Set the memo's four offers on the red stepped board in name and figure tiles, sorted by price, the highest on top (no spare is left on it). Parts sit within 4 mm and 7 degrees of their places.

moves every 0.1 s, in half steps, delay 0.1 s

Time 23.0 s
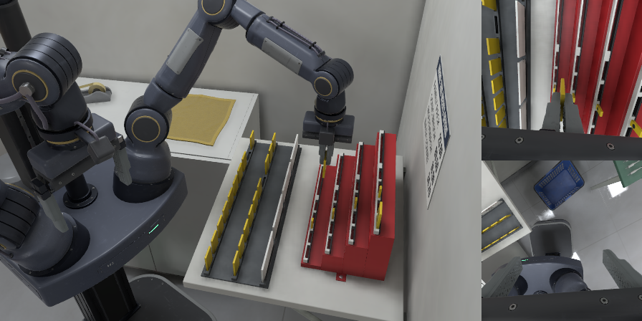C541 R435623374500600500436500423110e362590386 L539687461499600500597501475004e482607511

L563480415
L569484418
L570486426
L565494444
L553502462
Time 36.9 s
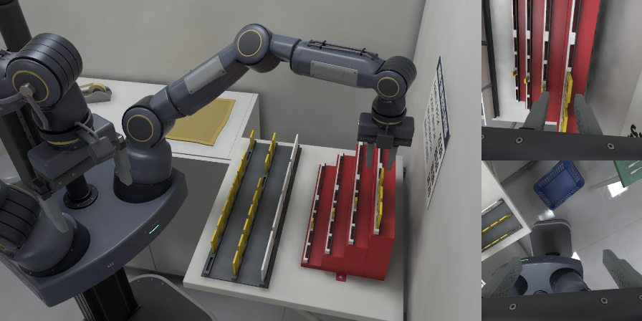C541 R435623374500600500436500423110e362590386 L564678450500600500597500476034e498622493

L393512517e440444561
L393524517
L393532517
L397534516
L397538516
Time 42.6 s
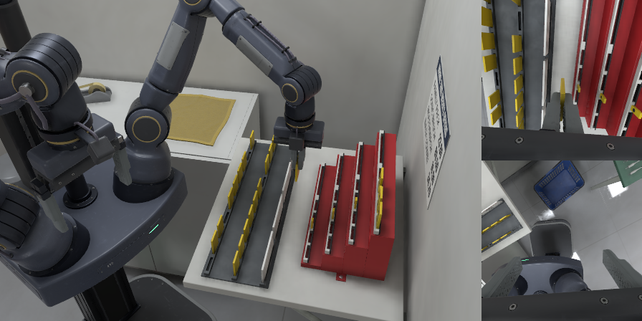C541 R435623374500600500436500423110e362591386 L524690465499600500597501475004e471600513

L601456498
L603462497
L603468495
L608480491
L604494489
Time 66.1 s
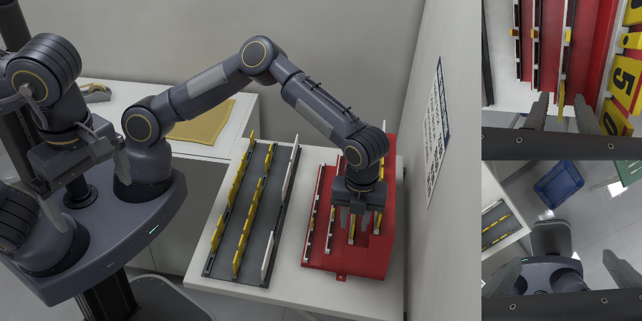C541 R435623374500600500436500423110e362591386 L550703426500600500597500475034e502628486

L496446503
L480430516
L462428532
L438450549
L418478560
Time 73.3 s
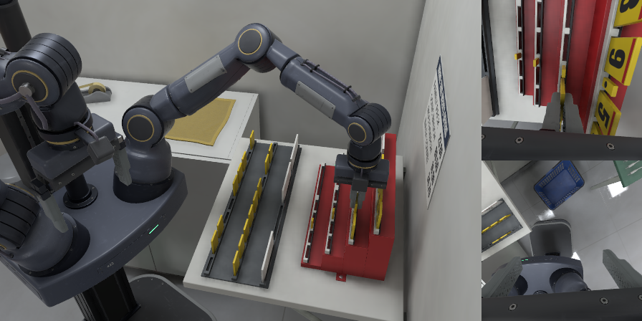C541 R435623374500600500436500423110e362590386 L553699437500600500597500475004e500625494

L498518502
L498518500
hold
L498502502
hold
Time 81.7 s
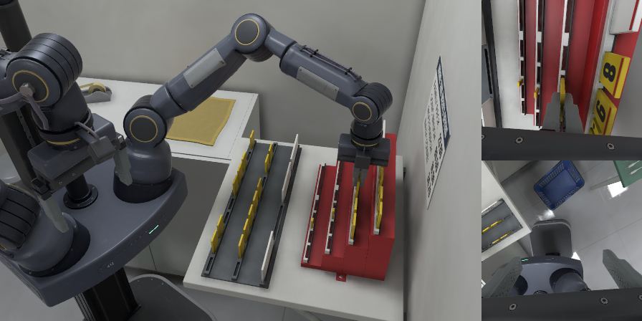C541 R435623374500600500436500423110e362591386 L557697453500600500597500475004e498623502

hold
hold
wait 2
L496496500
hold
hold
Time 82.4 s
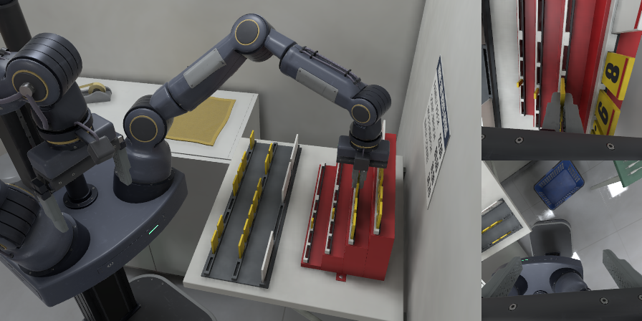C541 R435623374500600500436500423110e362591386 L556697453500600500597500475004e498623502

hold
L498504500
L498508500
L498514500
L498516502
L498518502
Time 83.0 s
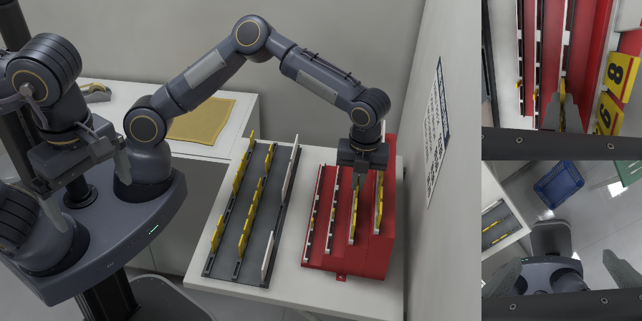C541 R435623374500600500436500423110e362591386 L556700453500600500597500475004e498623502

L498516502
L498510500
hold
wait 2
L498498502500500500530
hold
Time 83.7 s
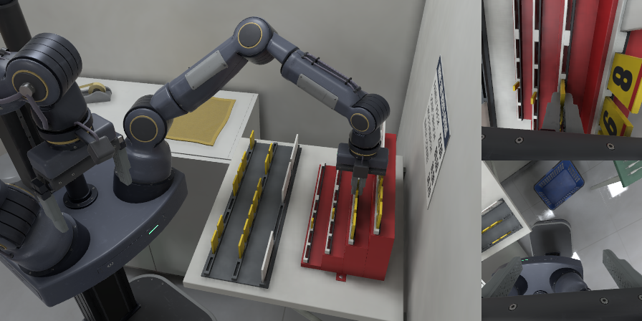C541 R435623374500600500436500423110e362591386 L556703453500600500597500475004e499624502

hold
hold
hold
hold
L496484500
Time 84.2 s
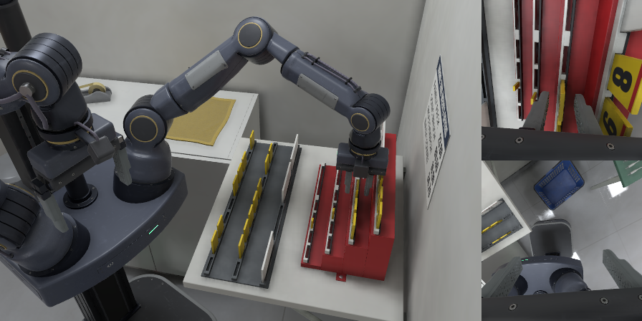C541 R435623374500600500436500423110e362591386 L556703453500600500597500475034e499624502

L496458500
L486438498
L464434496
L436450492e465460520
L414478492
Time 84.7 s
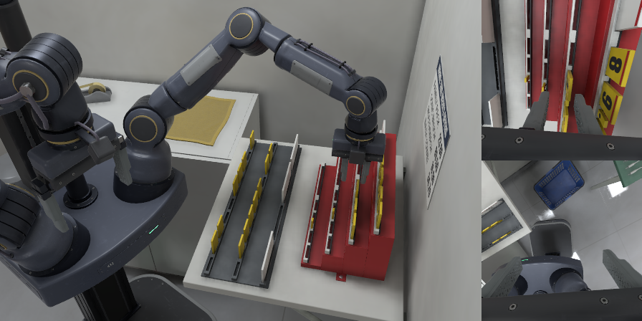C541 R435623374500600500436500423110e362591386 L552691452500600500597500475034e495619503

L402500492
L400516494
L398526496
L404530496
L406534497
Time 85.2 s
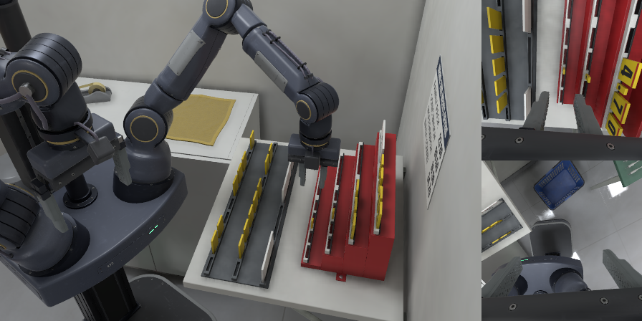C541 R435623374500600500436500423110e362590386 L526694450500600500597500475034e483608509

L404538496
L404542496
L408542495
L412546495
L414552496
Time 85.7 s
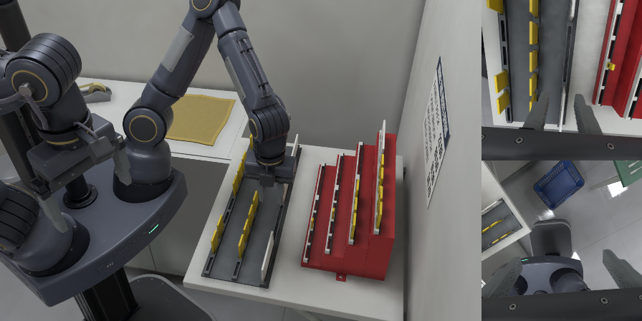C541 R435623374500600500436500423110e362590386 L502705449500600500597500475034e476603509

L426552495
L446548493e526516483
L466542494e530520484
L486534498
L496522500
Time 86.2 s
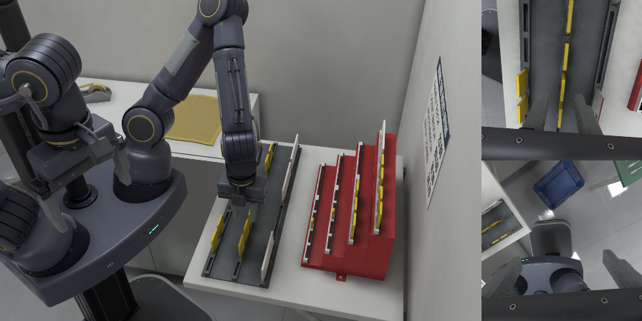C541 R435623374500600500436500423110e362591386 L487718448500600500597500475034e481605505

hold
L498500502
hold
hold
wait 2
L502498502
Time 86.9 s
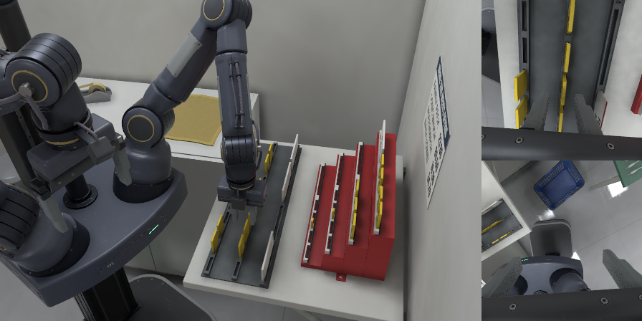C541 R435623374500600500436500423110e362591386 L487720448500600500597500475034e483606503

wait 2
L498500500
hold
L498502500
L500518500
L500536502
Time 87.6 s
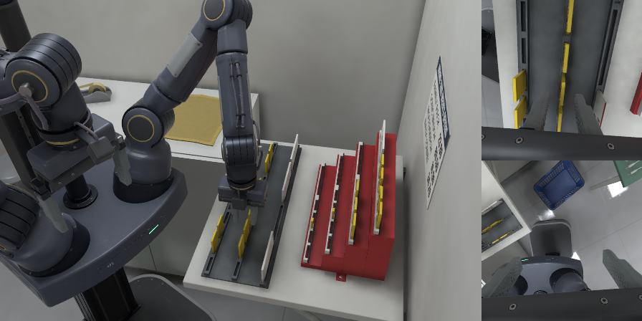C541 R435623374500600500436500423110e362591386 L487720448500600500597500475034e483607503

L500542502
L500536500
L498520500
hold
hold
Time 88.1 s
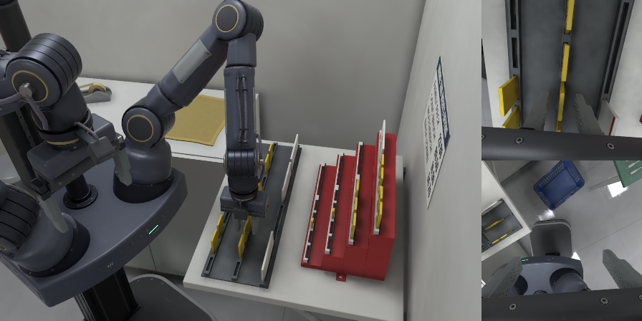C541 R435623374500600500436500423110e362591386 L488729448500600500597500475034e489612499

hold
L500500502500500500466
hold
hold
hold
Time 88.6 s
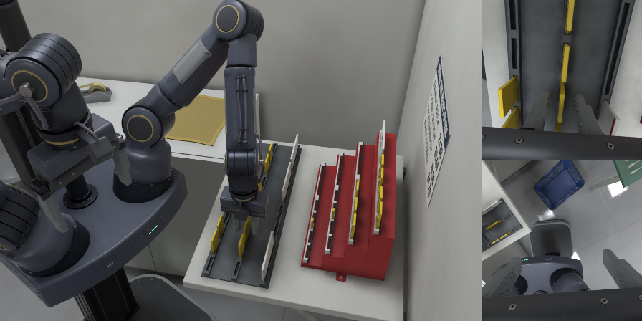C541 R435623374500600500436500423110e362591386 L488729448500600500597500475034e489612499

hold
hold
L498498500
hold
L498494500
L498478502
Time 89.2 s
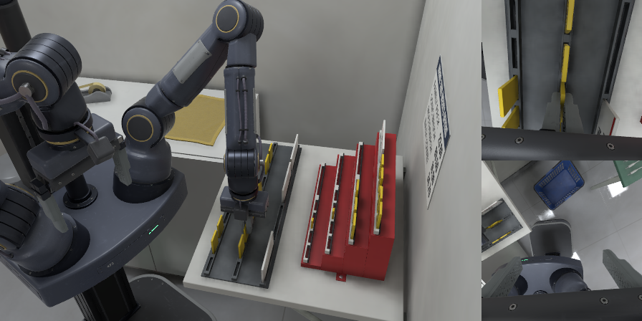C541 R435623374500600500436500423110e362591386 L488729448500600500597500475004e489612499

L502458502
L523452507
L549454514
L570454523
L583454526
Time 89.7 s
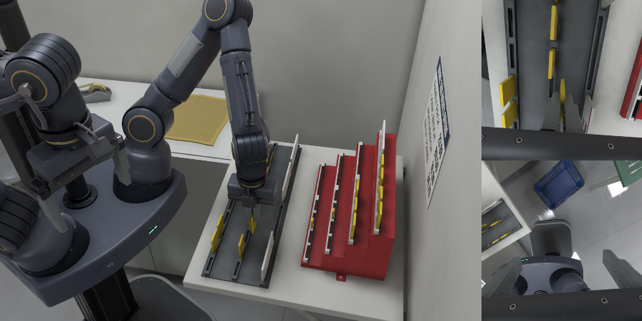C541 R435623374500600500436500423110e362591386 L495719450500600500597500475004e483607505

L585456529
L587456531e497504526
L587454531e501508522
L587456531e506510515
L587458529e511512509
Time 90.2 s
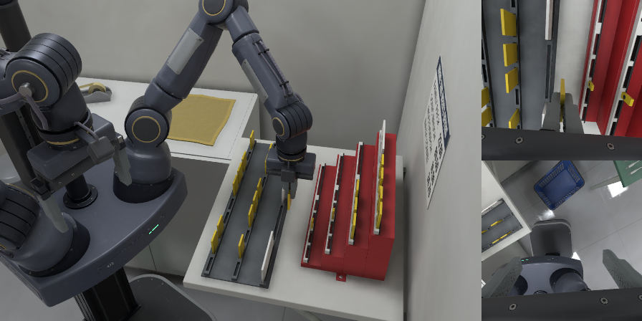C541 R435623374500600500436500423110e362591386 L518707457499600500597501475004e481607512

L589458529e517516506
L590460525e524522501
L590462521500500498500e531528496
L593468517
L591474513
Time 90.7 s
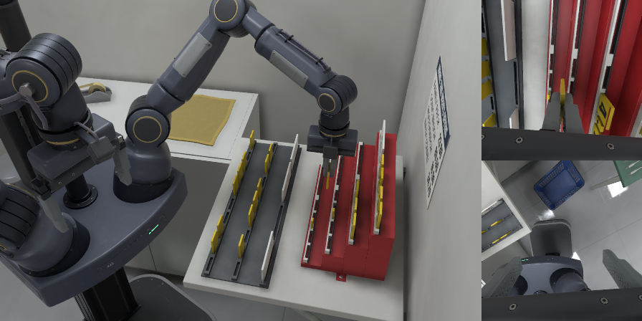C541 R435623374500600500436500423110e362591386 L543697464499600500597501475004e486612513

L580486506
L563498500
L533512496
L508518499
L498512500
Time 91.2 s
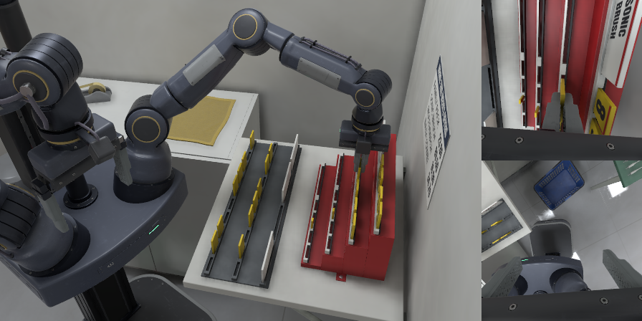C541 R435623374500600500436500423110e362591386 L559696465500600500597500475004e496622508

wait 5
L496498500
hold
L496496500
hold
hold
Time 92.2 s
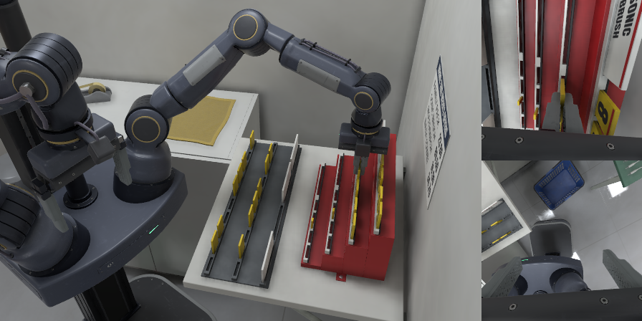C541 R435623374500600500436500423110e362591386 L559698465500600500597500475004e496622508

L498504500
L498508502
L498514502
L498516500
L498518500
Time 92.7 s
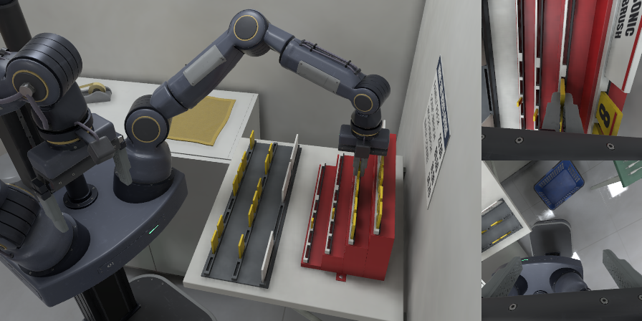C541 R435623374500600500436500423110e362591386 L559699465500600500597500475004e496623508

L498516502
L498510502
hold
L496498500
hold
L498498500500500500530
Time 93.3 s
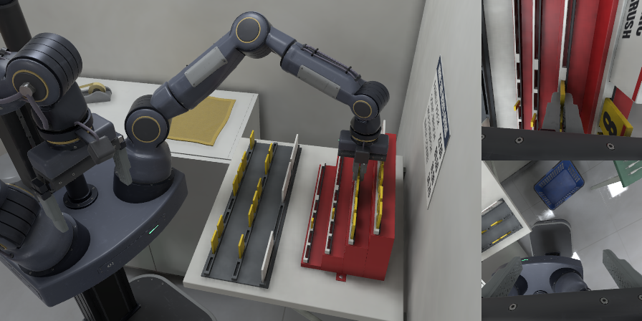C541 R435623374500600500436500423110e362591386 L559703465500600500597500475004e497624508

hold
hold
hold
hold
hold
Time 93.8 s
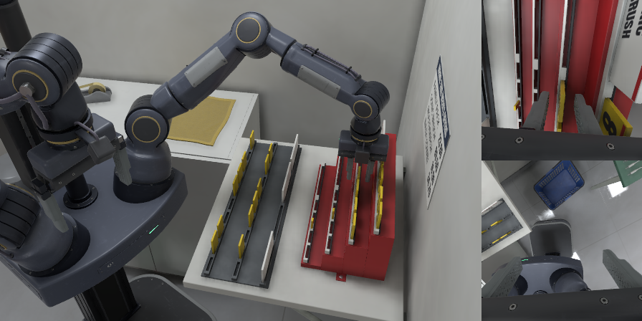C541 R435623374500600500436500423110e362591386 L559703465500600500597500475034e497624508

L496494500
L496470500
L496446503
L485436520
L471440541
L456460563
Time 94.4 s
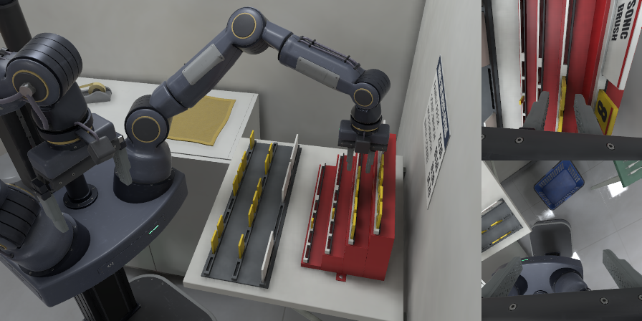C541 R435623374500600500436500423110e362591386 L558694466500600500597500475034e494620509

L450482577e446462550
L447502584
L447516584
L450528582
L452532579
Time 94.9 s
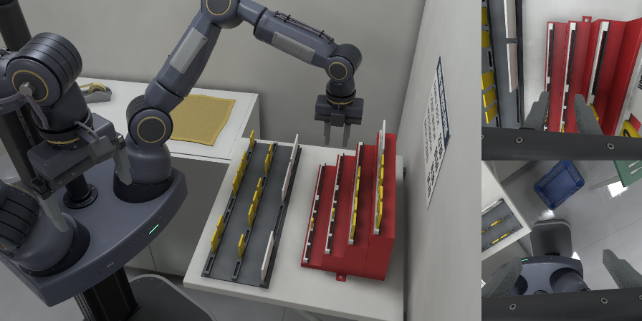C541 R435623374500600500436500423110e362591386 L546691486500600500597500475034e479609521

L452538579
L452542577
L454546577
L455548573
L453552571
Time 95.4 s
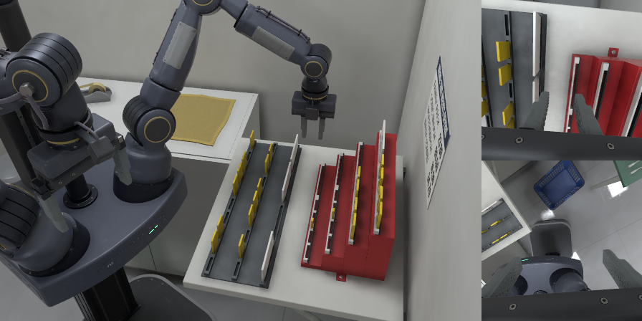C541 R435623374500600500436500423110e362591386 L534702507500600500597500475034e468604526

L456554567
L465550552e497510524
L476546533
L486538514
L494530503
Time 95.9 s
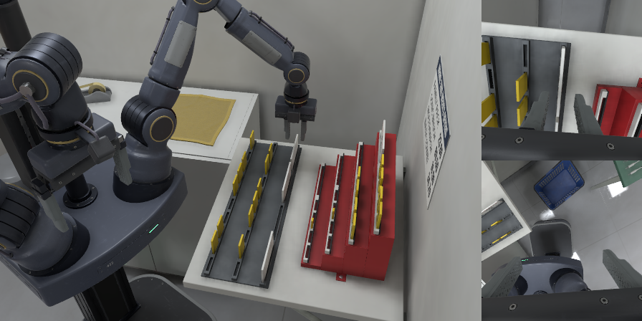C541 R435623374500600500436500423110e362590386 L525716522500600500597500475034e466605531

L498514500
L498502500
hold
hold
L498516500
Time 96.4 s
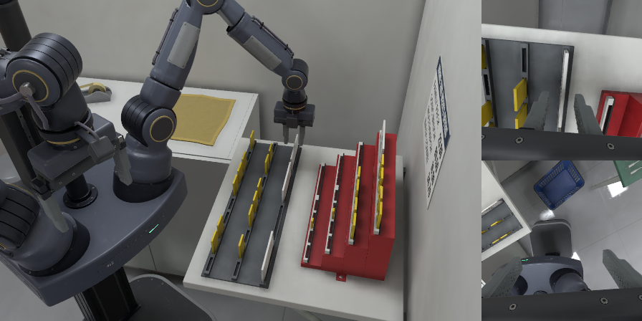C541 R435623374500600500436500423110e362590386 L524720523500600500597500475034e468607532

L500536500
L500542500
L500534500
L498520500
hold
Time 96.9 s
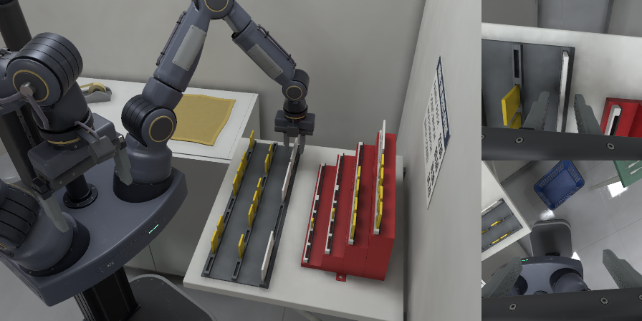C541 R435623374500600500436500423110e362590386 L525728523500600500597500475034e473612534

hold
hold
L496498500500500500466
hold
L498498500
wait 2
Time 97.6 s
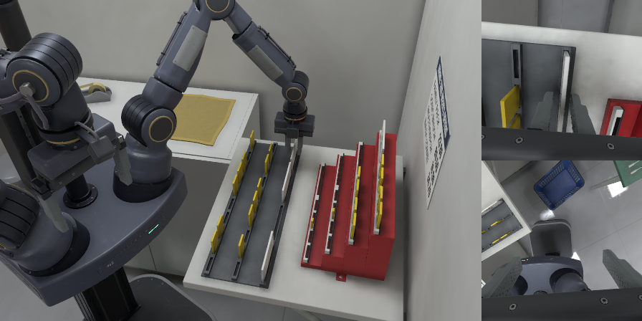C541 R435623374500600500436500423110e362590386 L525729523500600500597500475015e473612534

hold
hold
hold
L496486500
L496466500
L506448497
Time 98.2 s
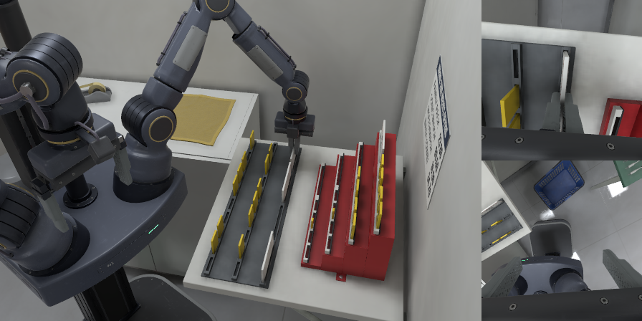C541 R435623374500600500436500423110e362590386 L525729523500600500597500475004e473612534

L521440491
L537438478
L550434468
L557434459
L558436455
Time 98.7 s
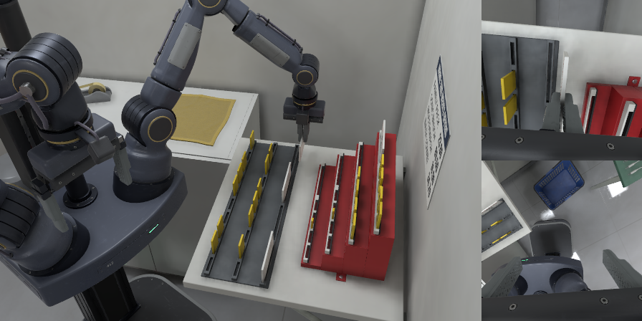C541 R435623374500600500436500423110e362590386 L531715520500600500597500475004e471608530

L556440450
L555442448e530516488
L555444442e536522486
L558450439
L560460437
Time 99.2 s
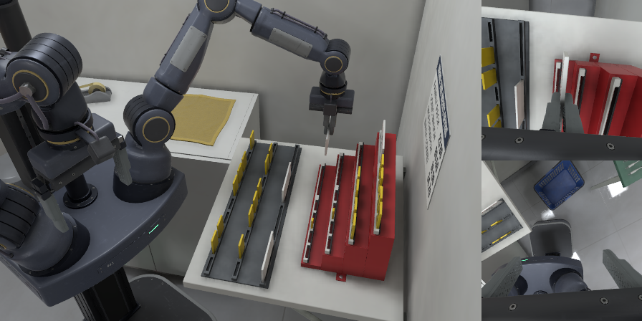C541 R435623374500600500436500423110e362591386 L548697505500600500597500475004e478611526

L562472435
L555490442
L541512459
L525524475
L509528491
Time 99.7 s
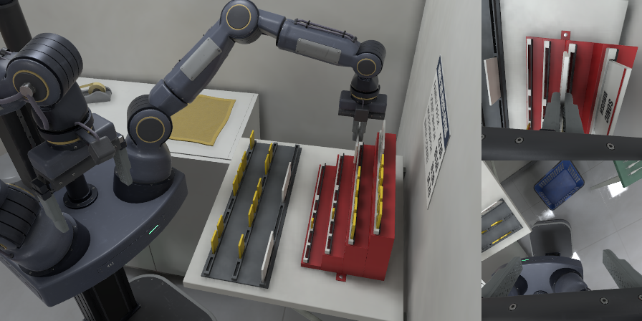C541 R435623374500600500436500423110e362591386 L564693490499600500597501475004e492620517

L500520498
hold
L496500500
hold
hold
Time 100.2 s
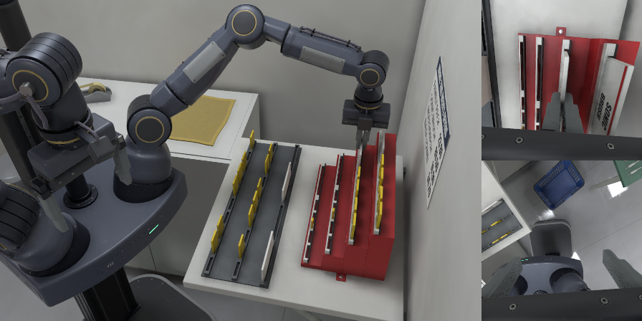C541 R435623374500600500436500423110e362591386 L565698488500600500597500475004e494623517

L500502500
L500508500
L500514500
L498516502
L496516501
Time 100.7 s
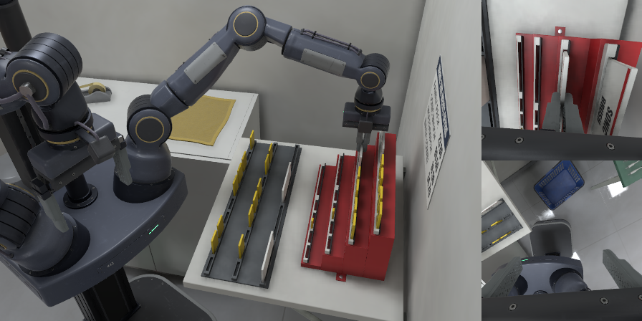C541 R435623374500600500436500423110e362591386 L566700488500600500597500475004e494624517

L496516500
L496510500
hold
hold
L498500500500500500530
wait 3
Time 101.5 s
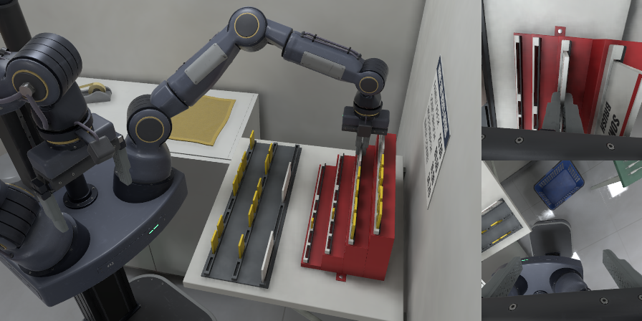C541 R435623374500600500436500423110e362591386 L565703488500600500597500475004e495624517

hold
hold
hold
hold
L496484500
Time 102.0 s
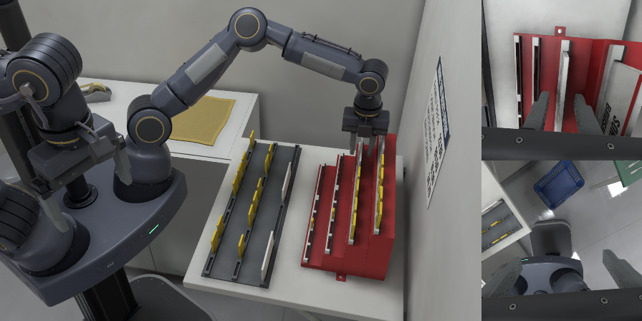C541 R435623374500600500436500423110e362591386 L565703488500600500597500475034e495625517

L496458500
L487434504
L470424514
L448438528
L426460541e434446532
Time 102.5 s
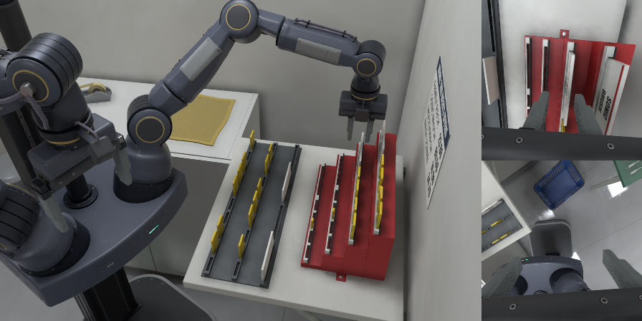C541 R435623374500600500436500423110e362591386 L562690491500600500597500475034e490619517

L413486550e423446533
L409506551e422448525
L411522550
L413532550
L420540549
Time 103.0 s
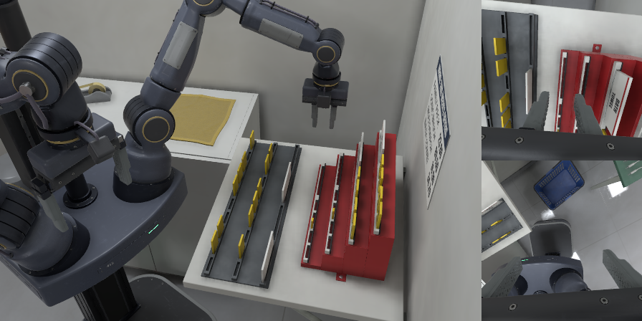C541 R435623374500600500436500423110e362590386 L539690504500600500597500475034e471604524

L420546549
L420550547
L420552547
L422556545
L426558541
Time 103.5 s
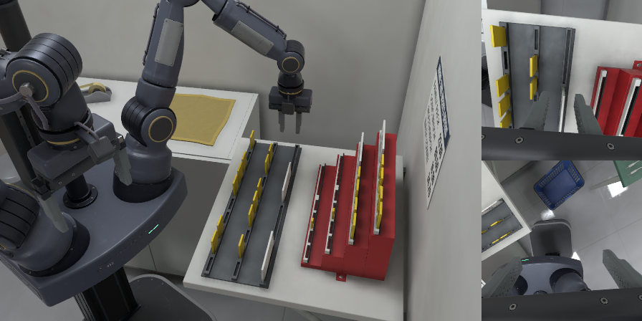C541 R435623374500600500436500423110e362590386 L519704516500600500597500475034e458597522

L435558536
L452552526
L470544516
L487534506
L496522500
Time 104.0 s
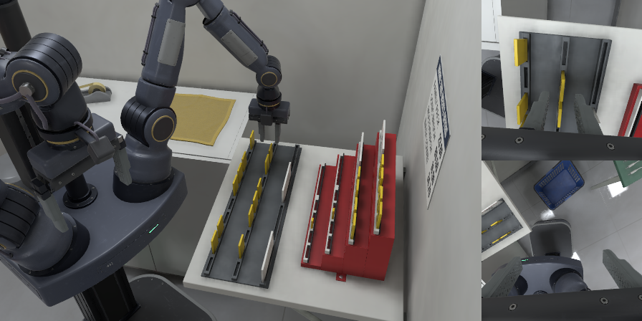C541 R435623374500600500436500423110e362590386 L506718524500600500597500475034e457598524

hold
L498500500
hold
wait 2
L500518500
L500536500
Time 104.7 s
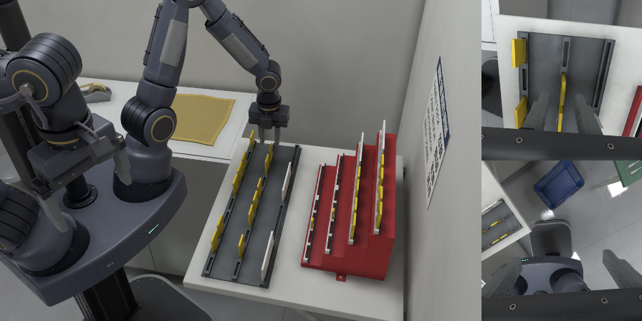C541 R435623374500600500436500423110e362590386 L506720523500600500597500475034e459599526

L500544500
L498536500e523524523
L498520500e512516516
hold
hold
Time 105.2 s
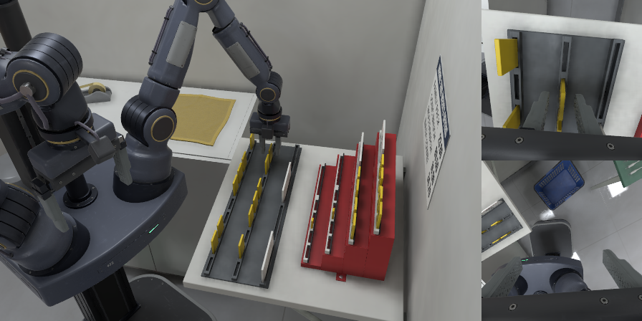C541 R435623374500600500436500423110e362590386 L507729523500600500597500475034e465605531

L496498500
L496500500500500500466
hold
hold
hold
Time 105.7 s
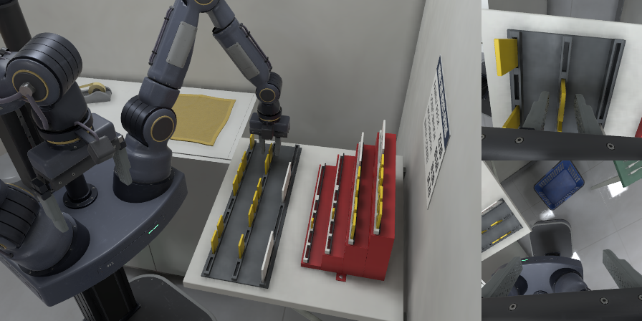C541 R435623374500600500436500423110e362590386 L507729523500600500597500475033e465605530

hold
hold
hold
hold
L498494500
L498476500
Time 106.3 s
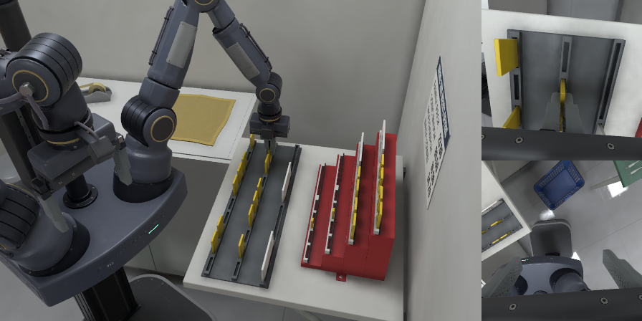C541 R435623374500600500436500423110e362590386 L507729523500600500597500475004e465605530

L500458498
L516450482
L533450462
L540450440
L541446426
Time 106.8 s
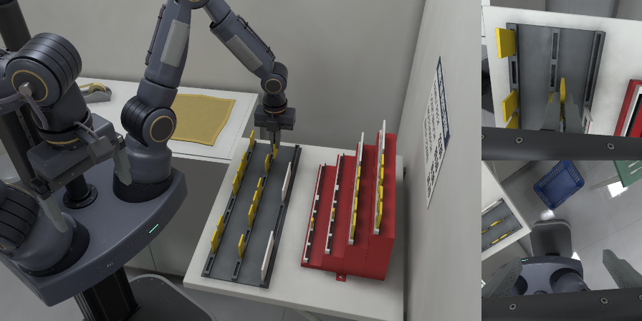C541 R435623374500600500436500423110e362590386 L512718518500600500597500475004e461601526

L534448420
L531448413
L527450415
L525452410
L523456412
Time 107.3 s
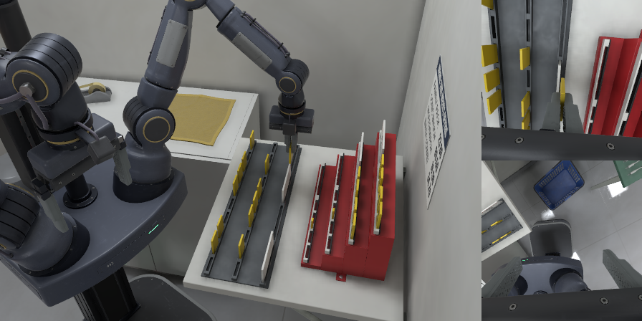C541 R435623374500600500436500423110e362590386 L521705495500600500597500475004e463599522

L521458408
L522460406
L520466406e546522485
L520470404
L520474404
